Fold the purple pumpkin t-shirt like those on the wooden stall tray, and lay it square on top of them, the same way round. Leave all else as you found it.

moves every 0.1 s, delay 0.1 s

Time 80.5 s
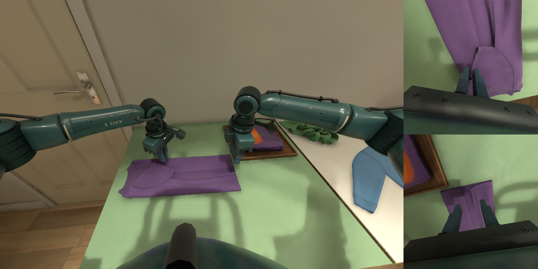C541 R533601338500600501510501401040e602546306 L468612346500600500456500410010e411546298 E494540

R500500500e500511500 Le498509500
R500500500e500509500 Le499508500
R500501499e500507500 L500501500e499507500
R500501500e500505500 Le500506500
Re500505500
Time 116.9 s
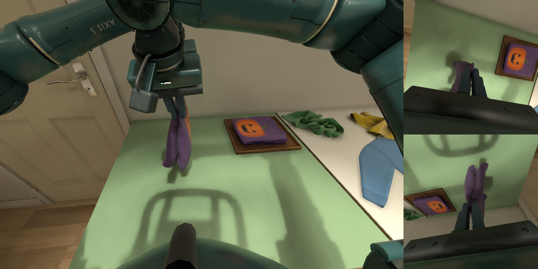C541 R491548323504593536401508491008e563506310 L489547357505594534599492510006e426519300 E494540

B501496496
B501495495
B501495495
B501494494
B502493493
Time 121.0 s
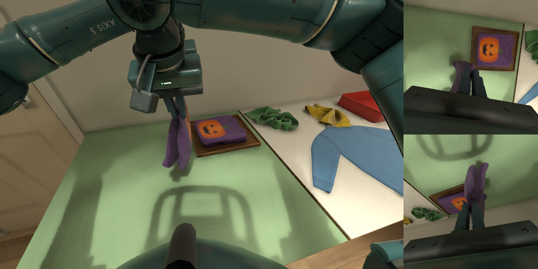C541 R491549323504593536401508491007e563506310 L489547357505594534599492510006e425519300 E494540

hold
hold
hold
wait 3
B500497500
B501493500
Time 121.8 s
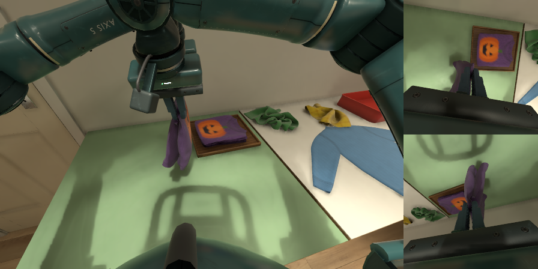C541 R491549323504593536401508491007e563506310 L489547357505594534599492510006e426519300 E494540

B501487500
B502483500
B502478500
B503475500
B503471500
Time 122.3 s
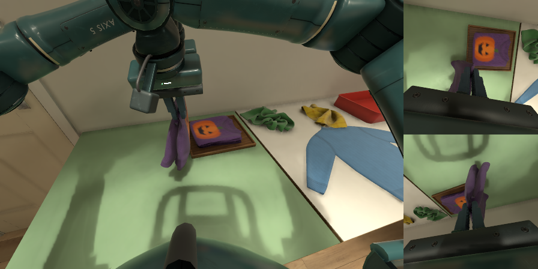C541 R491549323505593536401508491007e563506310 L489547357505594534599492510006e426519300 E494540

B503468500
B504466500
B504464500
B504463500
B504463501
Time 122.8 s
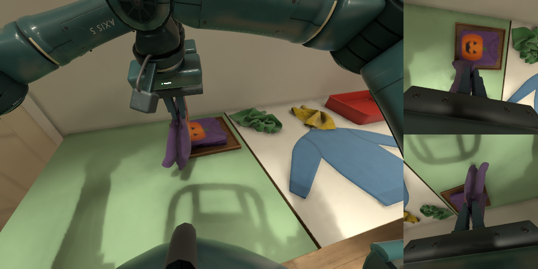C541 R491549323505593536401508491007e565506310 L489547356505594534599492510006e428519300 E494540

B504463501
B504464500
B503466500
B503468500
B503471500
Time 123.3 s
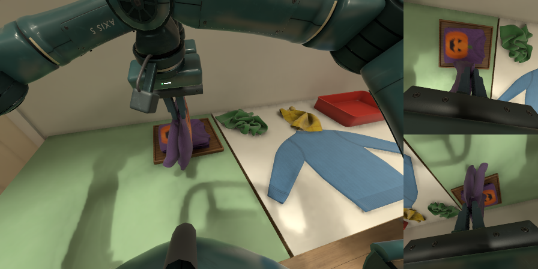C541 R491549323504593536401508491007e565506310 L489547357504594534599492510006e427519300 E494540

B503475500
B502479500
B502483500
B501487500
B501492500
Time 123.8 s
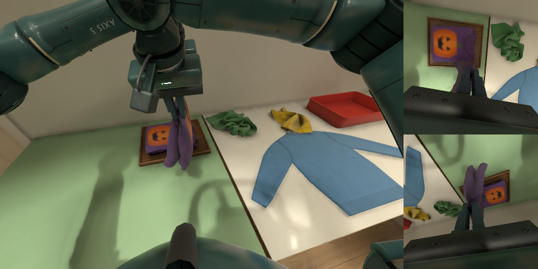C541 R491549323504593536401508491007e563506310 L489547357504594534599492510006e425519300 E494540

hold
hold
hold
hold
hold
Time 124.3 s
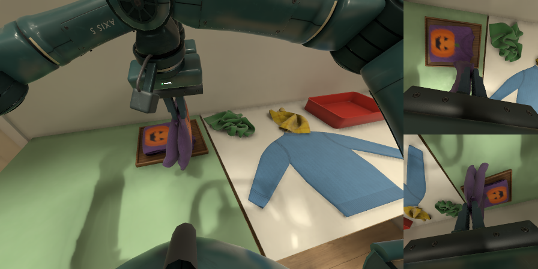C541 R491549323504593536401508491007e563506310 L489547357505594534599492510006e426519300 E494540

R500500500
hold
L500500500
hold
hold
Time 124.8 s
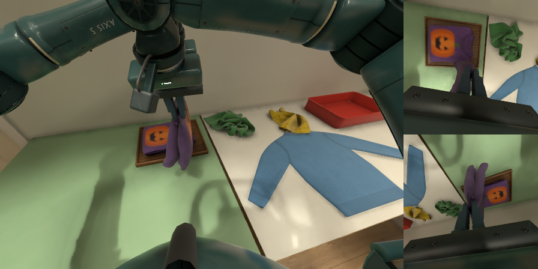C541 R491549323504593536401508491007e563506310 L489547357505594534599492510006e425519300 E494540

hold
hold
hold
hold
hold
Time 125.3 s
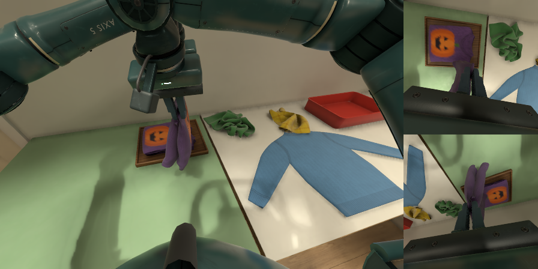C541 R491549323504593536401508491007e563506310 L489547356505594534599492510006e425519300 E494540

hold
hold
R502499503501500499500 L501500503
R503499506501500498500 L503499507501500498500
R505499510502500498500 L505499510502499497500
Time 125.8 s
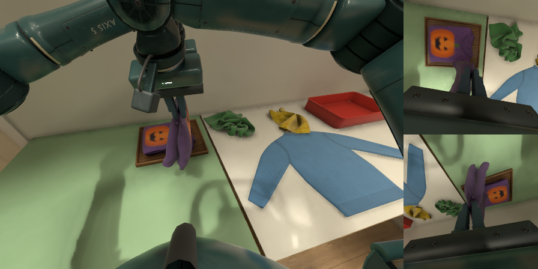C541 R491549324505593536401509491007e563506310 L489547357505594534599491510006e426519300 E494540

R506499512503499497500e504493496 L505500513503499497500
R508499514503499496500e504488493 L506500515503500497500
R508499515503499496500e503491495 L506499516503500496500
R508499516503499496500 L506499516504499496500
R508499517504499496500 L506500517504499496500
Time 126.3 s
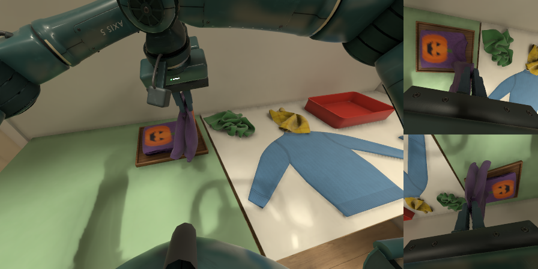C541 R495548332511590542402516490007e565503308 L492547366511591540598484511006e429521301 E494540

R508499516504499496500 L506500517504499496500
R507499516504500496500 L506500517504499495500
R507500516504500496500 L505499517504499496500
R506500516504499496500 L504500517503500496500
R506499516503499495500 L504500516503500496500
